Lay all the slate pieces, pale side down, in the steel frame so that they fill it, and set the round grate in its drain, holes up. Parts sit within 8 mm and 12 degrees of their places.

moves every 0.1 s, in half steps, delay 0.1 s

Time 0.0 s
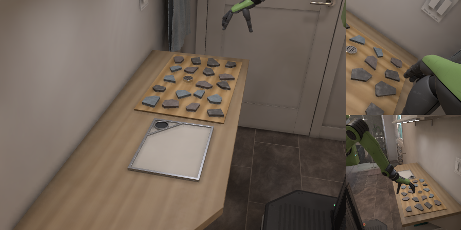C532 R575635650500600500404500528096t515488623i521606624m504606625r487607622e632522654

hold
Rm500498500
Ri498500500m500481499r500489501
Ri496500500m500456485r500458494
Ri495500500m502444462r502436467
Ri496500500m502457456r503447447
Rm502480467r502475456
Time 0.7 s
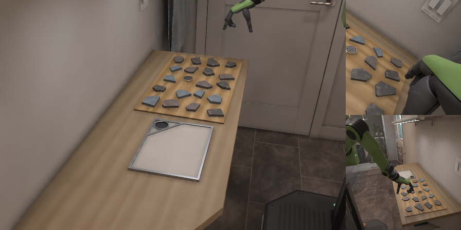C532 R575635650500600500404500528074t515488623i516605624m505549592r489544593e632522654

Rr501495477
Rm500498493r500499493
Rt500501500i500497501m500500495r500500494
R516510506t500509501i500486501r500501496
R540524515498500499500t500512501i500484501
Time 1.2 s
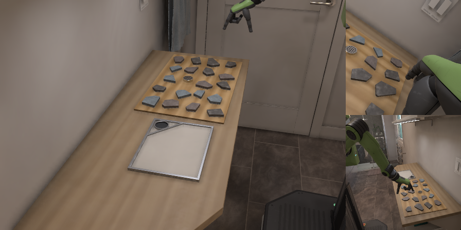C532 R575635651500600500404500528070t515489623i515604624m506543575r490539567e632522654

R569542524496502499500t500509502i500493501
R591556532t500515501i500490501m500500499r500500499
R603566533497502500500t500504500i500498500m501500500r501500500
R604570529500504500500t500501499r501500500
R603572524500506500500t500498499i500501499m500500501r500500501
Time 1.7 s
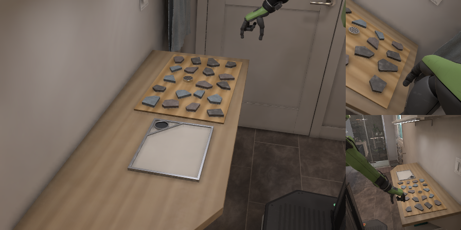C532 R598649658500600497405501530047t515504625i515588626m507544574r491540566e662542666

R601574523503506500500t500514500i500486500m500500498r499500498
R589568518503504500500t500502500i500501500m499500500r499500500
R575558511503504500500
R547538506503504500500m500500501
R520518501
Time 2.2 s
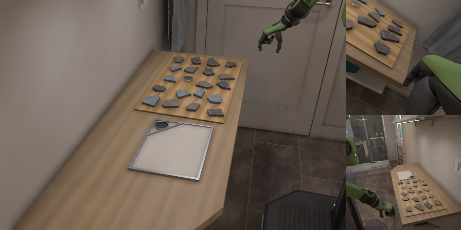C532 R618665663500600499406500534044t515506625i515587626m506543574r490540566e687560664

hold
hold
hold
R500494500
R500480500e499480502
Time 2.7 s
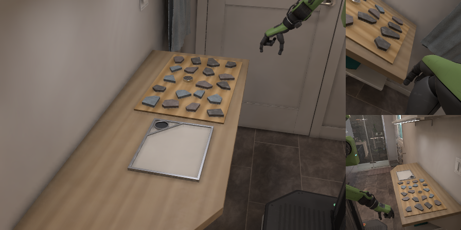C532 R619666663500600500406500535047t515505624i515589625m506544574r490540566e691563663

R500466500e500466500
R500462500e501462498
R501472498e501472498
hold
R500498500
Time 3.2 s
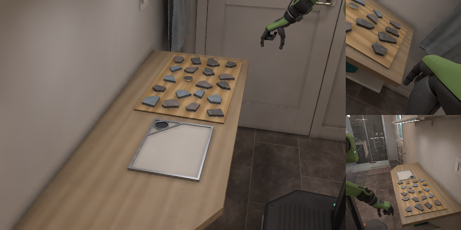C532 R619659663500600500406500535047t515505624i515589625m506544574r490540566e691556663

hold
hold
hold
B500500502
B500500510
B500500523
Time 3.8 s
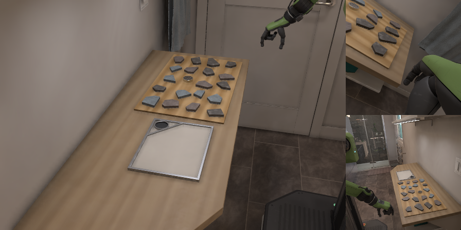C532 R619659663500600500406500535047t515505624i515589625m506544574r490540566e691556663

B500500539
R496498499 B500500553
B500500564
B500500571
B500500575
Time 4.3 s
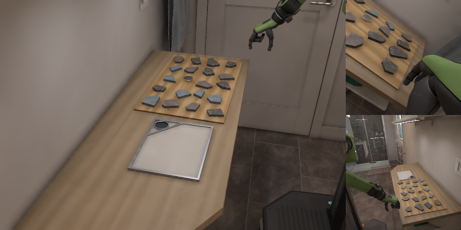C532 R598658652500600500402500518047t515505624i515589625m506544574r490540566e665556664

R501498498 B500500577
B500500575
B500500570
B500500562
B500500552
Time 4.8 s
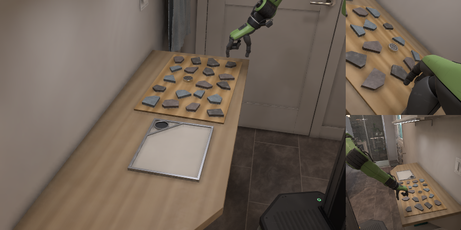C532 R572658631500600500400500494047t515505624i515589625m506544574r490540566e638556660

B500500538
B500500522
R502502501
hold
hold
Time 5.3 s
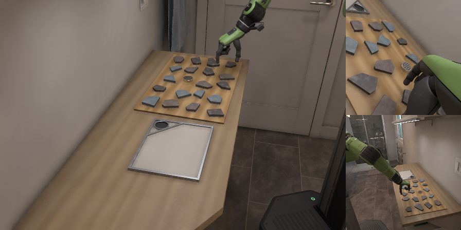C532 R561658618500600500402500482047t515505624i515589625m506544574r490540566e623556655

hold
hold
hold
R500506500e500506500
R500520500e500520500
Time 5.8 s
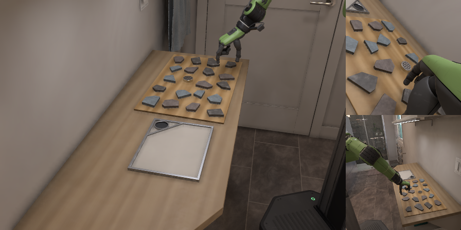C532 R562659619500600500402500482047t515505624i515589625m506544574r490540566e624556655

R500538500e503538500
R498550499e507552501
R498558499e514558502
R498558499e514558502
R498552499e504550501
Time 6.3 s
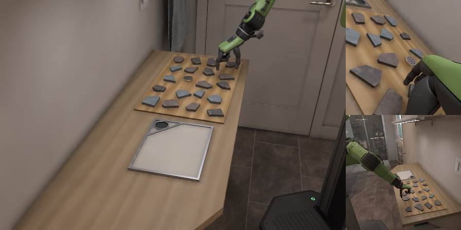C532 R562668619499600499402499482047t515505624i515589625m506544574r490540566e625566656

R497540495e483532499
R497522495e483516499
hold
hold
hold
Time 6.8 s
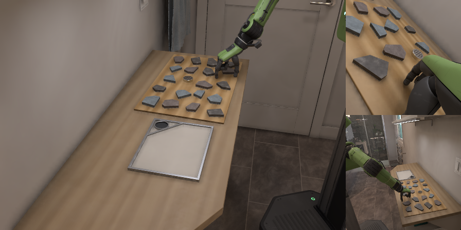C532 R561676618500600500402500482047t515505624i515589625m506544574r490540566e623574655

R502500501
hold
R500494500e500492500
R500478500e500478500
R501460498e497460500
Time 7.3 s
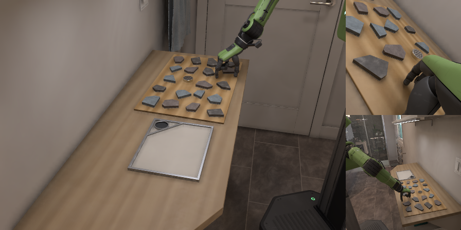C532 R562676619500600500402500482047t515505624i515589625m506544574r490540566e624573655

R501452498e497452500
R502454501e503454500
R502466501e503468500
hold
hold
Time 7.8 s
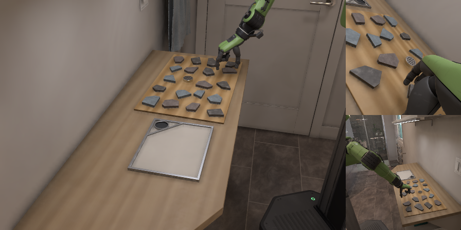C532 R562665619500600500402500482047t515505624i515589625m506544574r490540566e624563655

R498500499
hold
hold
hold
R500488500e502490501
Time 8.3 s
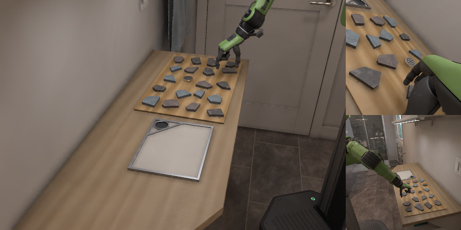C532 R562665619500600500402500482047t515505624i515589625m506544574r490540566e623562655

R500472500e502472501
R500458500e498458499
R503454500e497454500
R503458500e503458500
R502472501e503474500
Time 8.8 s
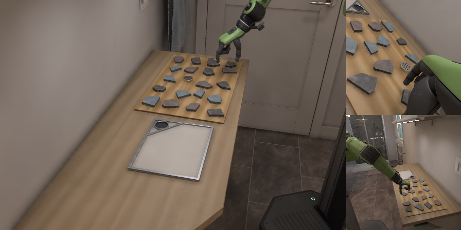C532 R562657618500600500402500482047t515505624i515589625m506544574r490540566e623555655

hold
hold
hold
hold
hold
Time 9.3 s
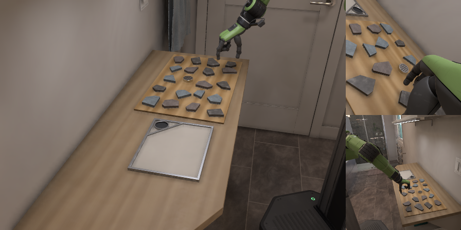C532 R562654619500600500402500482047t515505624i515589625m506544574r490540566e624552655

R505512515500502500500
R511526536500504500500
R519538555500506500500
R521540565500506500500
R520536559
